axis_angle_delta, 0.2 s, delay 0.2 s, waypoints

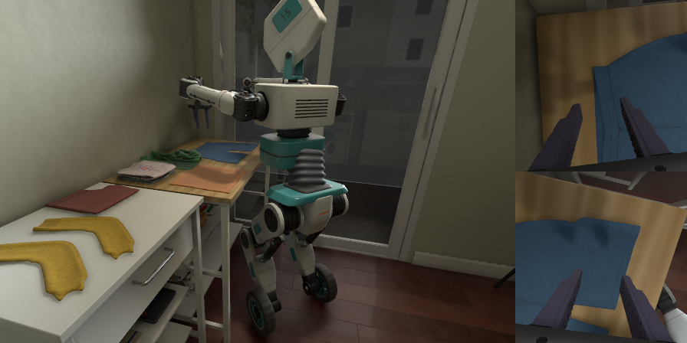R 529 -27 887, 0 0 -100, -64 -77 0, 54. L 655 206 888, 20 -17 -97, -64 -77 0, 54. Base. Camera -843 703 1163, 81 -48 -34, -50 -86 3

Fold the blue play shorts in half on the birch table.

right position: 1.0 -1.6 -0.9; rotation: -0.02 1.00 0.02 0.3
left position: 0.7 -1.3 -0.9; rotation: -0.06 -0.50 0.87 0.1
base: 0.0 0.0 0.0
